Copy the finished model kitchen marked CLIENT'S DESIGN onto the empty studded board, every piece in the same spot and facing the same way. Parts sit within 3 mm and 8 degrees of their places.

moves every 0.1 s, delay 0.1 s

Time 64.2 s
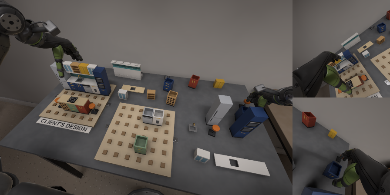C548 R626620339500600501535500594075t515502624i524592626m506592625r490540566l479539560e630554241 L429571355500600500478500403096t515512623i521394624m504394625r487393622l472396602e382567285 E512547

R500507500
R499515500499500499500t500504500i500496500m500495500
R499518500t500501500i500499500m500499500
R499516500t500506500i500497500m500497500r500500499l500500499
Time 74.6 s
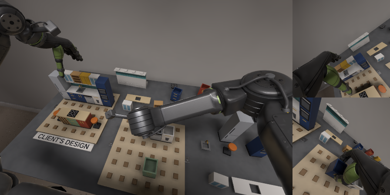C548 R499623318500600500522500598044t516517625i524576625m506576625r490543556l478542551e569553296 L430571354500600500478500403096t515512623i521394624m504394625r487393622l472396602e383567285 E512547

R504502499499499499500
R503503499
R501504499
R501504499
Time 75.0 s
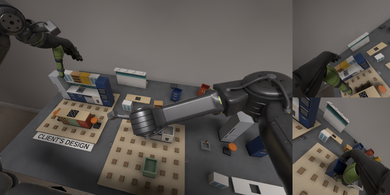C548 R500624318501600499521501598044t516517625i524576625m506576625r490543556l478542551e570554296 L430571355500600500478500403096t515512623i521394624m504394625r487393622l472396602e383567285 E512547

R501504498
R501503498
R500502499
hold
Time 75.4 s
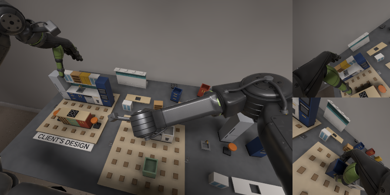C548 R500626317501600499521501598044t516517625i524576625m506576625r490543556l478542551e570555296 L430571354500600500478500403096t515512623i521394624m504394625r487393622l472396602e383567285 E512547

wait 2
Rt500511499i499495500m500495499
R501499499t500501500i500500501m500499500
Rt500498500i500502500m500502500
Rt500496500i500504500m500504500
Rt500494500i500507500m500507500r500499502l500499501
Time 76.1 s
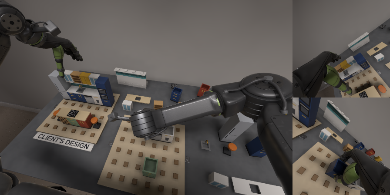C548 R500626318501600499521501598048t515515625i524577626m506577625r490543556l478542551e569555296 L430571355500600500478500403096t515512623i521394624m504394625r487393622l472396602e383567285 E512547

Ri500505500r500498506l501498505
Rt500497500r500499504l500499503
R501496499t500495500i500505500m500505500r500499503l501498506
R502486500t500484500i500516500m500516500r500499505
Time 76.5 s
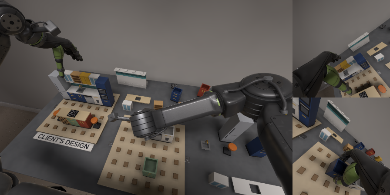C548 R500626318501600499521501598059t515510625i524583626m506583625r490541560l478540554e569555296 L430571355500600500478500403096t515512623i521394624m504394625r487393622l472396602e383567285 E512547

R504476503t500484500i499517500m500517500
R513474515500502500500t500488499r500500504l500500502
R523478527500503501500i500505499
R529486536500505501500m500502500
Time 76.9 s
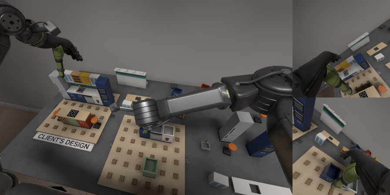C548 R504617323501600499523500597093t515493625i523601626m506600625r490540565l478539559e573550295 L430571355500600500478500403096t515512623i521394624m504394625r487393622l472396602e383567285 E512547

R532494540500506500500i500501500r500500501
R533499541501507500500
R533501540501508500500
R533503540501508500500
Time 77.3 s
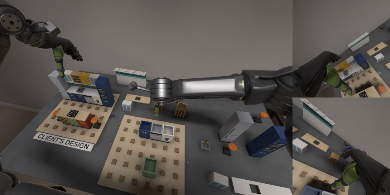C548 R518615340500600499532501595095t515493624i524602625m507602625r490540566l478539559e581548292 L430571355500600500478500403096t515512623i521394624m504394625r487393622l472396602e383567285 E512547

R533504540501508500500
R533504540501508501500
R533504540501508501500
R533504540501507500500
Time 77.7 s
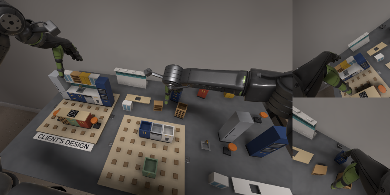C548 R532617359500600499543501590095t515492624i524602626m507602625r490540566l478539559e584550291 L430571354500600500478500403096t515512623i521394624m504394625r487393622l472396602e383567285 E512547

R530504537501506500500
R524503529501504500500
R516501520501502500500
R509500510
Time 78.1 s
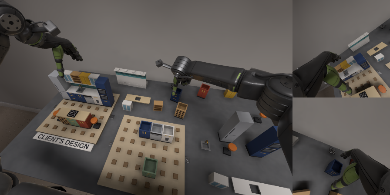C548 R544619374500600499550501586095t515492624i524602626m507602625r490540566l478539559e581553292 L429571354500600500478500403096t515512623i521394624m504394625r487393622l472396602e382567284 E512547

hold
hold
hold
R500508498501500499500t500507500i500495500m500495500
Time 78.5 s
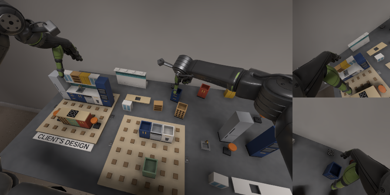C548 R546619376500600500551500586095t515492624i524602626m507602625r490540566l478539559e580554293 L429571354500600500478500403096t515512623i521394624m504394625r487393622l472396602e382567285 E512547

R500516498t500513500i500489500m500488500
R500519498500500499500t500512500i500490500
R501516498t499511500i500491500m500488500
R501512498t499513500i500490500m500488500
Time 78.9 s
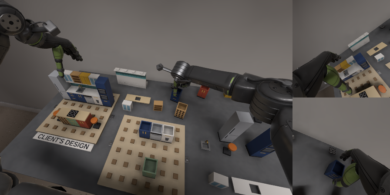C548 R545626375501600500550499586071t516505624i523591626m506591625r490540566l478539559e579557293 L429571354500600500478500403096t515512623i521394624m504394625r487393622l472396602e382567285 E512547

R501506499t500513500i500490500m500488500
R501503499t500511500i500491500m500488500
Rt500502500i500489500m500495500
Rt500496500i500494500m500500499
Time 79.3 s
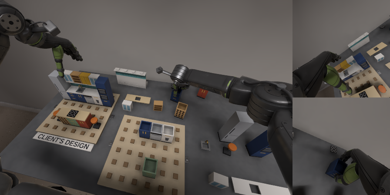C548 R546629376501600500551499586047t515517625i523579626m507578626r490540566l478539559e578559293 L430571354500600500478500403096t515512623i521394624m504394625r487393622l472396602e382567285 E512547

Rt500499499i500499499m500498499
Rt501510499i500498499m500495499r500500499l501500499
Rt501517497i499493498m500491498r500500497l501500497
Rt501521496i499490498m499490497
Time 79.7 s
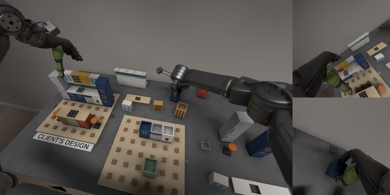C548 R546629375501600500551499586045t515516624i524576625m507576625r490540566l479539559e578559293 L429571354500600500478500403096t515512623i521394624m504394625r487393622l472396602e382567285 E512547

Rr500500497
Ri499489498m499489497r500500497l501500498
Rl501501498
Rr500500497l500501498
Rr500500497l500500498
hold
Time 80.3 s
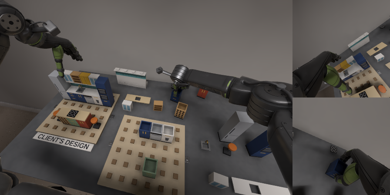C548 R546629375501600500551499586044t515517624i523575625m506575625r490540560l479540554e578559293 L430571354500600500478500403096t515512623i521394624m504394625r487393622l472396602e382567285 E512547

R501496498r500501497l500501498
R500486498
R500473498
R500461498r499501499l500501499
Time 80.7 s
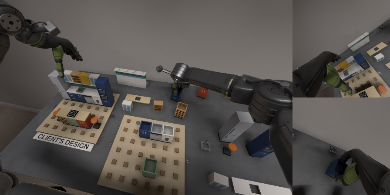C548 R545626375501600500551499586044t515517624i523575625m506575625r491541557l479541552e578558293 L429571354500600500478500403096t515512623i521394624m504394625r487393622l472396602e382567284 E512547

R497455495
R486462485500499500500
R476475475500497500500r500502499
R469485469500496500500
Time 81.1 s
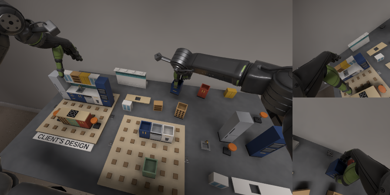C548 R541609371501600501550499587044t515517624i523575625m506575625r490542557l478542551e581548292 L429571354500600500478500403096t515512623i521394624m504394625r487393622l472396602e382567284 E512547

R465489465500495500500
R462491463499494500500
R462491463499494501500e492496502
R463492463499493501500e490499503
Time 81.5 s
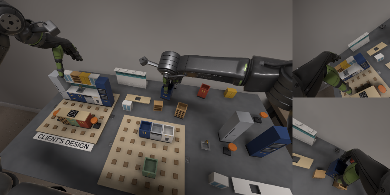C548 R525605356501600501542499591044t515517624i523575625m506575625r490543556l478542551e580543292 L429571354500600500478500403096t515512623i521394624m504394625r487393622l472396602e382567285 E512547

R463492463499493500500e485497504
R463492463500493500500e482494504
R462491463500493500500
R463491463499494500500t500520497m500489498
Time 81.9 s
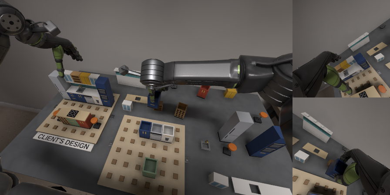C548 R508602341501600501533499595044t515517624i523575625m506575625r490543556l478542551e575542294 L430571354500600500478500403096t515512623i521394624m504394625r487393622l472396602e383567285 E512547

R463492463499494501500
R464493465500495501500e474509505
R468497468500496500500e473515505
R477512477499497500500
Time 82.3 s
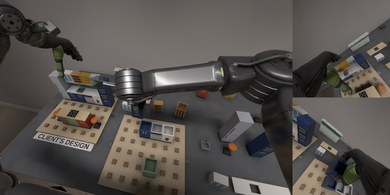C548 R492599326500600501525499597044t514516625i523575625m506575625r490543556l478542551e565541296 L430571354500600500478500403096t515512623i521394624m504394625r487393622l472396602e383567285 E512547

R487527486e486526503
R496539494500499500500e494545502 Le500500500
R501545498e498554499
R502539499e499547496
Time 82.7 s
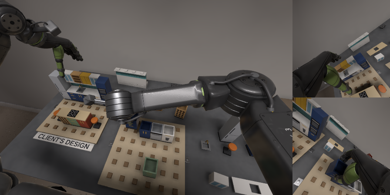C548 R486612321500600500522500598044t514516625i523574625m506575625r490543556l478542551e559554297 L430571355500600500478500403096t515512623i521394624m504394625r487393622l472396602e383567285 E512547

R501527498e498529496
R501512498t501521496i500491499m500490497
hold
R501499499
